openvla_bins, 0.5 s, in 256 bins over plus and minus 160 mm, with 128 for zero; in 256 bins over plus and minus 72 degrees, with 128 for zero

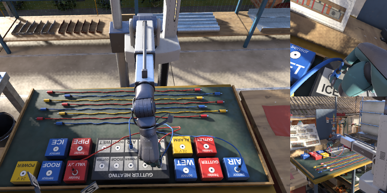R 53 258 800, 28 68 68, -13 73 -67, 0, tips 19 40 120, 16 61 122, 7 33 70, -8 29 64, -17 31 57. Base. Camera 849, 0 -64 -77

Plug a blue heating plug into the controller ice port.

128 121 119 128 128 128 0 128 128 128 128 128 128 128 128 128 128 128 128 128 128 128 128 128 128
